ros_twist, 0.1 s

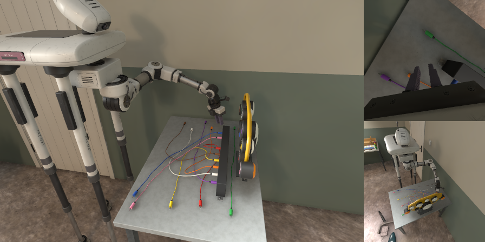R 717 338 817, 25 11 -96, 71 -69 11, 22. Base. Camera 764 -855 1517, -20 84 -50, 98 22 -3

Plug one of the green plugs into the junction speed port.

twist: {linear: {x: 0.047, y: 0.056, z: -0.011}, angular: {x: -0.21, y: 0.17, z: 0.68}}
gripper: {position: 0.022}
cmd_vel: {linear: {x: 0.000, y: 0.000}, angular: {z: 0.00}}
